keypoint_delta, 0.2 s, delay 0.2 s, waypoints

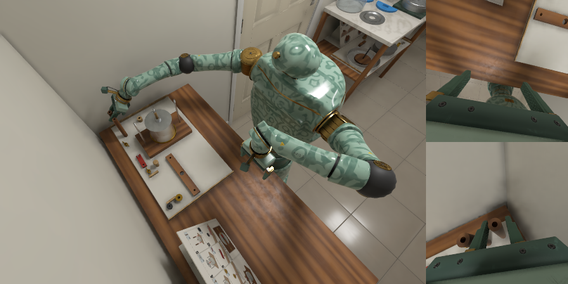R -531 870 648, -67 69 -27, -38 0 93, 36. L 139 757 328, 1 100 0, -61 0 79, 110. Base. Camera 1004, -2 87 49, 100 2 0

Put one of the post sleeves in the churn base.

R499499500488502533516502467 L500500500500501500498500499 B500500500
